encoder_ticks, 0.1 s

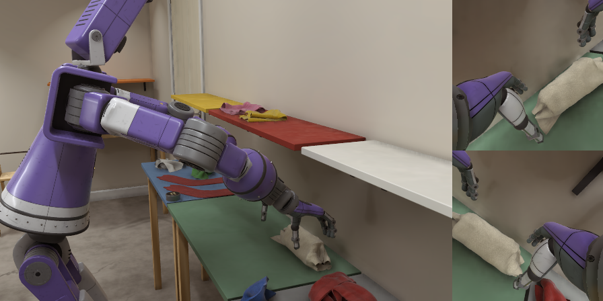R joints 93 50 -109 84 22 -29 81, 604 -268 93, 21 0 -98, 98 7 21, 85, tips 15 -4 124, 21 96 125, 4 97 125, -13 97 122. L joints 92 6 -108 66 30 -53 87, 607 -55 91, 16 0 -99, -98 10 -16, 96, tips 15 9 124, 21 -103 125, 4 -103 126, -13 -104 122. Torso joints 492. Base. Camera 17 -1287 605, 31 93 -22, 95 -32 -2
3104,2619,803,2999,2294,1722,2965,85,15,-4,124,21,96,125,4,97,125,-13,97,122,3092,2111,816,2804,2392,1449,3040,96,15,9,124,21,-103,125,4,-103,126,-13,-104,122,492,0,0,2048

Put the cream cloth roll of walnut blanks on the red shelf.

3114,2591,778,2955,2348,1745,2936,93,15,-7,124,21,101,125,4,102,125,-13,102,122,3081,2093,819,2758,2416,1470,3015,94,15,7,125,21,-102,126,4,-101,126,-13,-102,122,492,0,0,2048
